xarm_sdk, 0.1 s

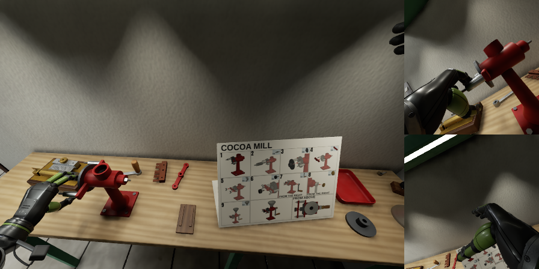R 350 -247 572, 39 78 -50, 91 -41 6, 96, tips 15 -12 123, 21 106 124, 4 106 125, -13 107 122, -28 104 102. L 363 452 138, 75 -1 -66, -66 0 -75, 46, tips 15 -16 125, 24 -76 125, 7 -77 125, -10 -40 66, -22 -39 60. Base. Head 4 40. Camera 104 6 606, 77 6 -64, 7 -100 0
right.set_servo_cartesian([349.5, -246.5, 572.5, 173.2, -60.0, 71.5])
right.set_gripper_position(850)
right.move_thumb(14.9, -12.1, 123.1)
right.move_index(21.1, 105.6, 124.2)
right.move_middle(3.9, 106.3, 125.3)
right.move_ring(-12.5, 106.7, 121.6)
right.move_little(-28.2, 104.4, 102.2)
left.set_servo_cartesian([363.4, 452.1, 137.8, -131.4, -0.4, -90.1])
left.set_gripper_position(405)
left.move_thumb(15.0, -16.1, 124.5)
left.move_index(23.9, -76.4, 125.2)
left.move_middle(6.6, -77.3, 125.4)
left.move_ring(-9.9, -40.0, 66.2)
left.move_little(-21.5, -38.9, 59.6)
base.move(0.0, 0.0, 0.0)
head.move(4.2, 39.5)

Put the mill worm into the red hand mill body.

right.set_servo_cartesian([349.7, -246.7, 572.2, 173.2, -59.9, 71.4])
right.move_thumb(14.9, -12.0, 123.1)
left.set_servo_cartesian([363.4, 446.0, 138.6, -130.9, 0.1, -90.6])
left.set_gripper_position(406)
left.move_thumb(14.6, -15.9, 124.7)
left.move_index(24.9, -77.5, 126.2)
left.move_middle(6.6, -77.1, 125.3)
left.move_ring(-9.9, -40.0, 65.5)
left.move_little(-21.3, -38.8, 59.7)
base.move(0.1, -0.1, 0.0)
